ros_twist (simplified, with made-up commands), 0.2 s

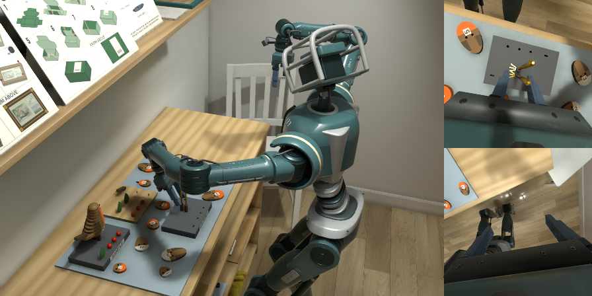R 287 -302 1187, 0 0 -100, 0 -100 0, 110. L 416 290 932, -43 -8 -90, -17 99 -1, 35. Base. Camera -300 1431 1979, 37 -76 -53, -89 -45 2

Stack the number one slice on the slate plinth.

right_twist: {linear: {x: 0.000, y: 0.000, z: 0.000}, angular: {x: 0.00, y: 0.00, z: 0.00}}
right_gripper: {position: 0.110}
left_twist: {linear: {x: 0.001, y: 0.000, z: 0.254}, angular: {x: 0.00, y: 0.00, z: 0.00}}
left_gripper: {position: 0.054}
cmd_vel: {linear: {x: 0.000, y: 0.000}, angular: {z: 0.00}}
